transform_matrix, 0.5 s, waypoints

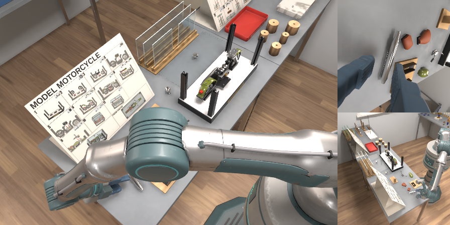R 528 250 822, -12 -64 -76, -14 -75 65, 34. Base. Camera 195 397 1706, 36 -42 -83, -78 -63 -2
matrix: 0.984 -0.138 -0.117 0.528 -0.181 -0.747 -0.640 0.250 0.001 0.651 -0.759 0.822; gripper: 0.034
base: 0.000 0.000 0.000

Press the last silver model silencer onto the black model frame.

matrix: 0.984 -0.137 -0.117 0.526 -0.181 -0.747 -0.640 0.237 0.000 0.651 -0.759 0.805; gripper: 0.019
